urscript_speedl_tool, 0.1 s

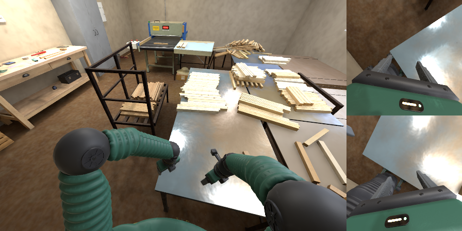R 194 699 275, -11 98 18, 84 0 54, 80. L -40 698 326, -12 98 18, 84 0 54, 80. Base. Head 12 42. Camera 922, 0 67 74, 100 0 0

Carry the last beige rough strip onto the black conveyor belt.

speedl(in_tool([0.000, 0.000, 0.000, 0.00, 0.00, 0.00]), a=5) # right
rq_move(69) # right
speedl(in_tool([0.000, 0.000, 0.000, 0.00, 0.00, 0.00]), a=5) # left
rq_move(70) # left
set_base([-0.001, -0.182, 0.00])
set_head([0.00, 0.00])
